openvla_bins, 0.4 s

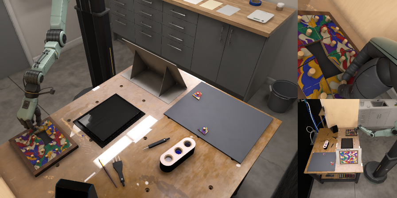R -591 145 1267, 0 73 68, -31 65 -70, 1, tips 20 39 149, 22 67 150, 8 52 86, -13 49 77. Base. Camera 1027, 0 -72 -69

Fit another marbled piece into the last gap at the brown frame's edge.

128 129 130 128 128 128 0 128 128 128 128 128 128 128 128 128 128 128 128 128 128 128
